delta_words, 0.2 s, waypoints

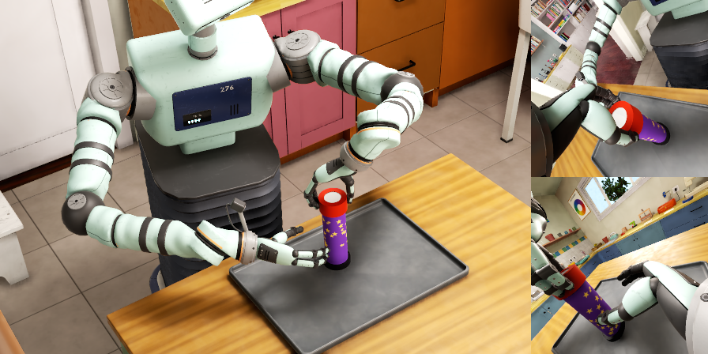R 25 1159 1292, 76 22 61, 61 7 -79, 66, tips 13 0 105, 18 79 105, 3 78 105. L 70 1095 1341, 7 100 5, 100 -6 -2, 49, tips 13 -8 104, 18 -69 105, 4 -70 105. Base. Camera 1270, -3 61 79, 100 6 0

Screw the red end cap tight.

R right 0 close 1t500499499i500500500m500500500 L right 8 down 3 away 7 tipnear 2 tipleft 3 close 15t500484498i500510499m500505499
